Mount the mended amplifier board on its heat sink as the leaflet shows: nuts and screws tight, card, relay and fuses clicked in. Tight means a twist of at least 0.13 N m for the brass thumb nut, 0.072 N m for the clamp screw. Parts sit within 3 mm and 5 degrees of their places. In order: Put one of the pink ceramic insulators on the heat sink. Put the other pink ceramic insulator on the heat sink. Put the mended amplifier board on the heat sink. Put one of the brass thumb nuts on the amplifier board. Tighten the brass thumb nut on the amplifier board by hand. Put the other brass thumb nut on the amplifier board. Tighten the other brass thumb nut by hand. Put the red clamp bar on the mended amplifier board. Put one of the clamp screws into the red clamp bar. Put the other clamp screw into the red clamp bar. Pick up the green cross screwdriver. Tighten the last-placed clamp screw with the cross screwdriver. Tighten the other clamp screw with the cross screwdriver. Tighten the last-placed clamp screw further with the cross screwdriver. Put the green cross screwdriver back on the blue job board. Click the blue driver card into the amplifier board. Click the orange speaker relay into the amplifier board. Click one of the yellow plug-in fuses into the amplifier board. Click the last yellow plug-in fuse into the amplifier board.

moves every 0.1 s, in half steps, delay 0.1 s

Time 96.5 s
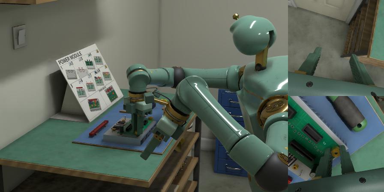C517 R495664672500600501569501428025e534625731 L504635555448584513524500597060e578623504

R502500501
R502500501500476500500
R502500501500434500500
R502498501500406500500
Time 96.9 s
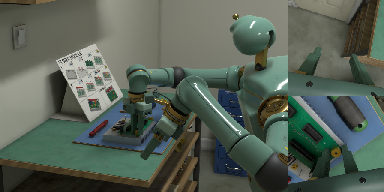C517 R495665672500600501578500437025e534623732 L504635555448584513524500597060e578623504

R502498501500396500500
R501498503500394500500
R499498502500394500500
R501500503498396499500
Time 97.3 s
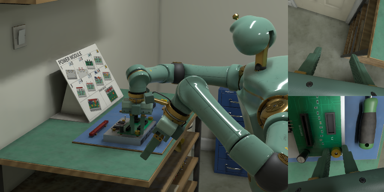C517 R495665672500600501600500508025e534618733 L504635555448584513524500597060e578623504

R502500501498394499500
R502498501499394502500
R502498501499394502500
R501498503500396500500
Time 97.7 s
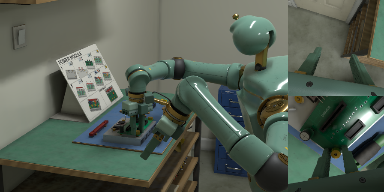C517 R496665672500600500565500576025e535614733 L504635555448584513524500597060e578623504

R501498503500396500500
R500498500500396500500
R501498498500396500500
R503500499498396499500
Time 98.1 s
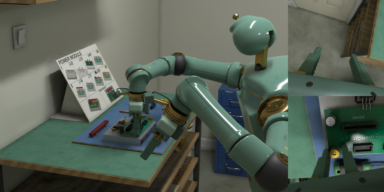C517 R496665672501600500493500600025e535609733 L504635555448584513524500597060e578623504

R502498501498396499500
R500498500499396502500
R501498498499394502500
R503498499500394500500
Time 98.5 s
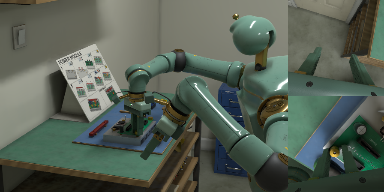C517 R496665672501600500425500567025e535606733 L504635555448584513524500597060e578623504

R500498500500394500500
R500498500497394501500
R501496498498396499500
R501496498500396500500
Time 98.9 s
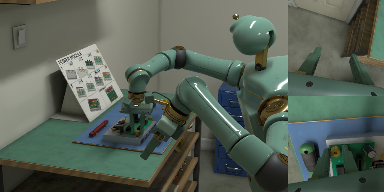C517 R496665672501600500400501495025e535603732 L504635555448584513524500597060e578623504

R501498498500396500500
R502498501499396502500
R502498501499394502500
R502498501500394500500
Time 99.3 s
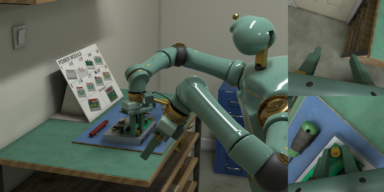C517 R496664672500600500432501427025e536600731 L503635555448584513524500597060e578623504

R501498498500396500500
R500498500500420500500
R502500501500460500500
hold
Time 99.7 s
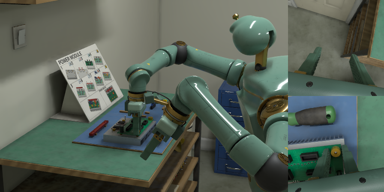C517 R496664672501600500491501400025e536598731 L504635555448584513524500597060e578623504

R502498501502500501500
hold
R501498498500500500500
hold
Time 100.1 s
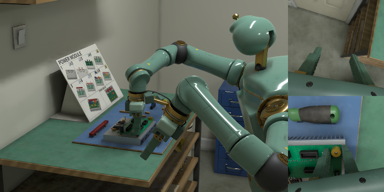C517 R496664672501600501491501400025e536598731 L504635555448584513524500597060e578623504

hold
R502500501500500500484
hold
hold
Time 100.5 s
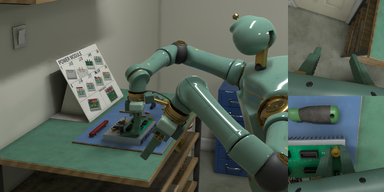C517 R496664672501600501491501400017e536598731 L504635555448584513524500597060e578623504

hold
R502500501500522500500
R502500501500564500500
R500500500500594500500
R500500500500604500500
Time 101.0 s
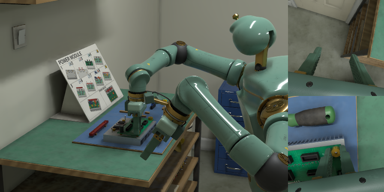C517 R496664672501600501453501411017e536599731 L504635555448584513524500597060e578623504

R502500501500604500500e498520506
R501500503500604500500
R501500503498604499500
R501502503500606500500
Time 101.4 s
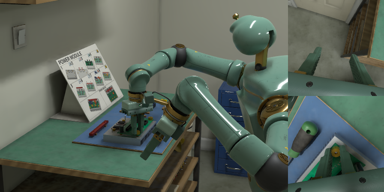C517 R496664672501600501409501459017e535603732 L504635555448584513524500597060e578623504

R501502503500606500500
R501502503501606498500
R501502504501606498500
R501502504501604498500
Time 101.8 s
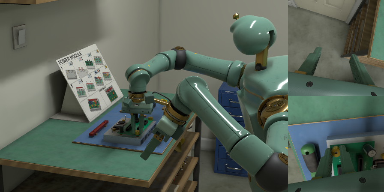C517 R496664672501600500407501536017e535606732 L504635555448584513524500597060e578623504

R501502504501604498500
R501502504501606498500
R500502506501606498500
R500502506500606500500
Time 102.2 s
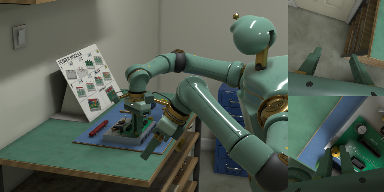C517 R496664672501600500458501591017e535609733 L504635555448584513524500597060e578623504

R500502506502606501500
R500502506503606499500
R500502506501606498500
R501502504500606500500
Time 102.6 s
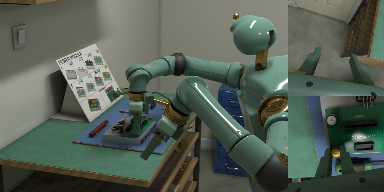C517 R496664672501600499543501590017e535613733 L504635555448584513524500597060e578623504

R501502504502606501500
R501502504503606499500
R501502504503606499500
R501502504501604498500e497528497
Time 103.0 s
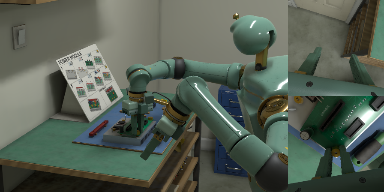C517 R496664672500600500590500544017e534617733 L504635555448584513524500597060e578623504

R501502503500606500500
R499502502502606501500
R499502502503604499500
R501502503500606500500
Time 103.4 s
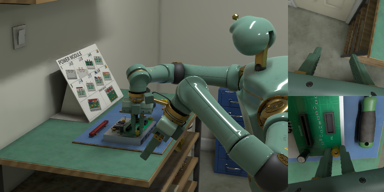C517 R496664672500600501591500459017e534622732 L504635555448584513524500597060e578623504

R501502503500582500500
R501502503500540500500
hold
hold
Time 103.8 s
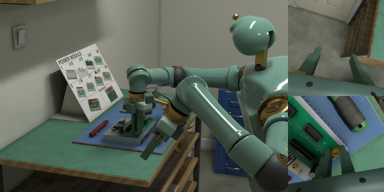C517 R496664672500600500570501428017e534624732 L504635555448584513524500597060e578623504

R499502502500498500510
R499502502500498500508
hold
R503498499
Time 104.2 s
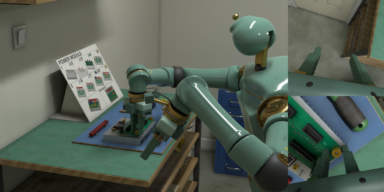C517 R495665672500600500570501428025e534624732 L503635555448584513524500597060e578623504

R503498499500492500500
R502498501500458500500
R500500500500418500500
R500498500500398500500
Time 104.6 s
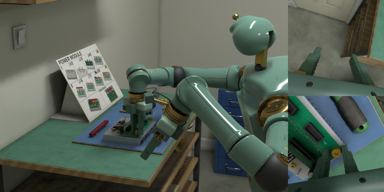C517 R495665672500600500588500453025e534622732 L503635555448584513524500597060e578623504

R502498501500396500500
R501498503500396500500
R501500503500396500500
R501498503500394500500
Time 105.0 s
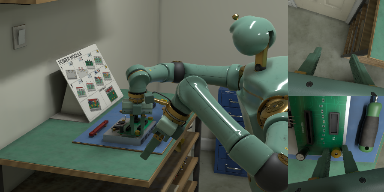C517 R495665672500600500598500519025e534617733 L504635555448584513524500597060e578623504

R502498501498394499500
R502498501498394499500
R499498502499396502500
R499498502499396502500
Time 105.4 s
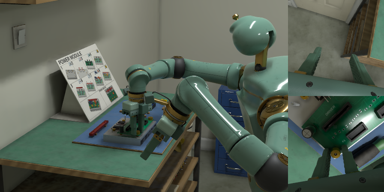C517 R495665672501600500557500582025e535613733 L504635555448584513524500597060e578623504

R502500501500394500500
R502500501500394500500
R503498499500394500500
R501498498497394501500
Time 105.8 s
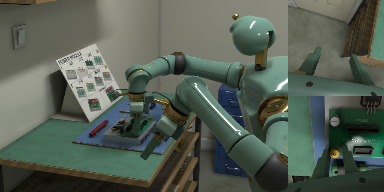C517 R496665673501600500483500599025e535608733 L504635555448584513524500597060e578623504

R501498498498394499500
R500498500500396500500
R501498498499396502500
R503498499499394502500
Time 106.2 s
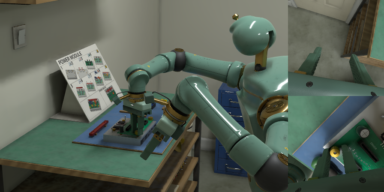C517 R495665672501600500419501559025e535605732 L504635555448584513524500597060e578623504

R502498501500394500500
R501498498500396500500
R501498498500396500500
R501498498498394499500
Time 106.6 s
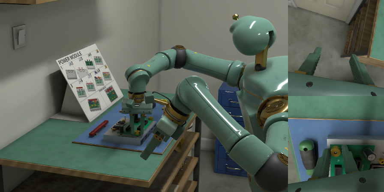C517 R495665672501600501401501485025e535602732 L504635555448584513524500597060e578623504

R500496500498394499500
R500496500499396502500
R502498501499396502500
R502500501500396500500
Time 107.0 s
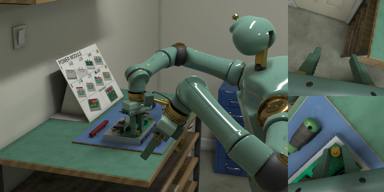C517 R495665672500600500440501420025e536599731 L504635555448584513524500597060e578623504

R502500501500402500500
R502500501500438500500
hold
hold
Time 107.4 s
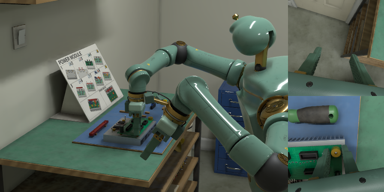C517 R496665672501600500492500400025e536598731 L504635555448584513524500597060e578623504

hold
R500498500500500500484
hold
hold
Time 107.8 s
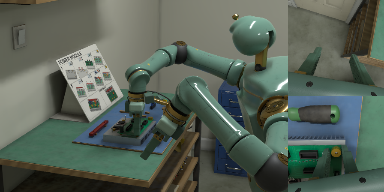C517 R496665672501600500492501400017e536598731 L504635555448584513524500597060e578623504

hold
R500498500500524500500
R500498500502566501500
R500498500502594501500
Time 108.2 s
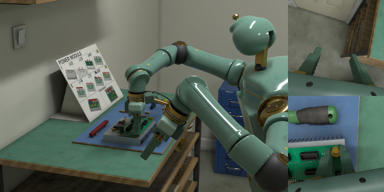C517 R496665672501600501471501404017e536599731 L504635555448584513524500597060e578623504

R500498500500602500500
R500498500500604500500
R500498500500606500500
R500500500500606500500e498522506
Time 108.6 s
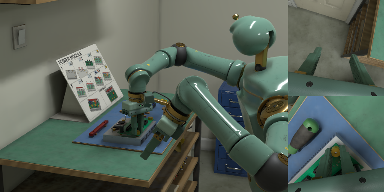C517 R496665672501600501413501452017e535601731 L504635555448584513524500597060e578623504

R500500500500604500500
R499500502500606500500
R499500502500606500500
R499500502500606500500
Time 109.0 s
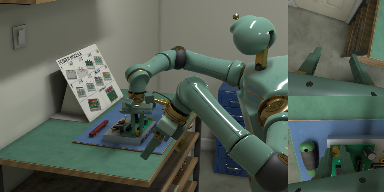C517 R496665672501600501404501527017e535605732 L504635555448584513524500597060e578623504

R499500502500604500500
R499500504500604500500
R499502504500606500500
R499502504500606500500
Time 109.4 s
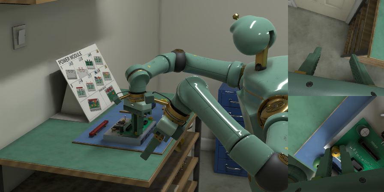C517 R496665672501600500450501587017e535608733 L504635555448584513524500597060e578623504

R499502504500606500500
R498502506500606500500
R498502506500606500500
R498500506502606501500
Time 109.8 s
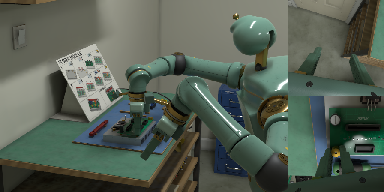C517 R496665672501600499525501597017e535612733 L504635554448584513524500597060e578623504

R498500506503606499500
R499500504501606498500
R499500502500608500500
R499500502502606501500
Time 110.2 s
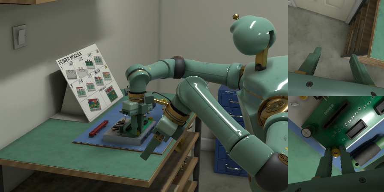C517 R495665672500600499586500551017e534616733 L504635555448584513524500597060e578623504

R499500502502606501500
R502500501500586500500
R503500499500544500500
hold
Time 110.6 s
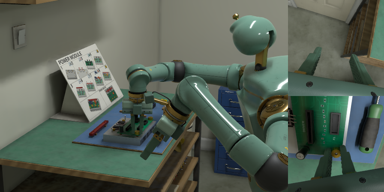C517 R495665672500600500600500497018e534619733 L503635555448584513524500597060e578623504

hold
R500500500500500500510
R501500498500500500506
hold
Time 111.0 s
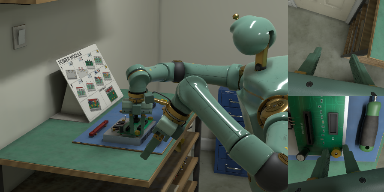C517 R495665672500600500600500496024e534619733 L504635555448584513524500597060e578623504

hold
R502496501
R502480501
R499464504500496500500
R490456511503480503500
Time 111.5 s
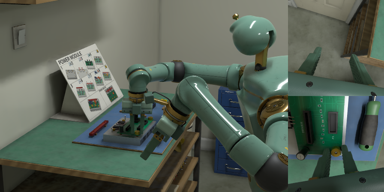C517 R495662672500600500600500496024e534616733 L503635555448584513524500597060e578623504

R481460519506462506509
R474474527510446508500
R468490533513436511500
R465498535513432511500
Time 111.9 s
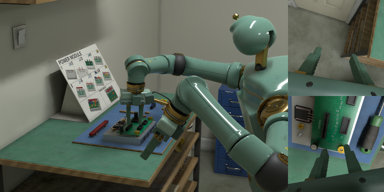C517 R491656676495600505596504527033e535609733 L504635555448584513524500597060e578623504

R465498535513432511500
R466498533513432513500
R464498532510432514500
R464498532510432514500
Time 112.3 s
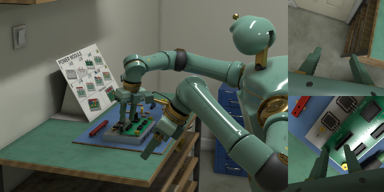C517 R483656684483598508570506571033e537606737 L504635555448584513524500597060e578623504

R465498530508432513500
R465498528508432515500
R465498528505432516500
R467496529503432516500
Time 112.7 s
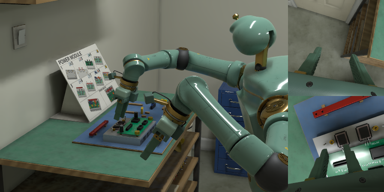C517 R474656691469595500520506598033e541608743 L504635555448584513524500597060e578623504

R466496526499432515500
R466496525497432516500
R468498525496432518500
R470498526494432517500
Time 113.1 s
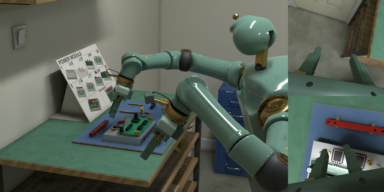C517 R468655695464592484475507597033e545612749 L504635555448584513524500597060e578623504

R471496524492432516500
R471496522490432516500
R471498522490432516500
R473498523490432516500
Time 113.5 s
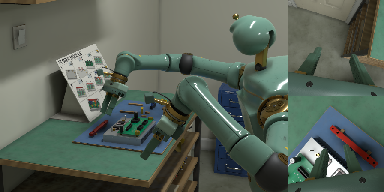C517 R461655700468586461431507572033e545616749 L504635555448584513524500597060e578623504

R476500521490436516500
R481520519494446513500
R487540515494460511500
R493546508498476506500
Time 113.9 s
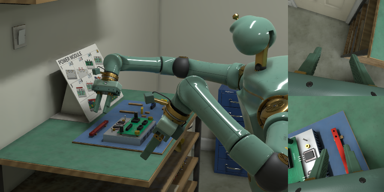C517 R456657705481581444407503537033e538618740 L504635555448584512524500597060e578623504

R499542504
R502524501
R502508501
R500500500499500502500
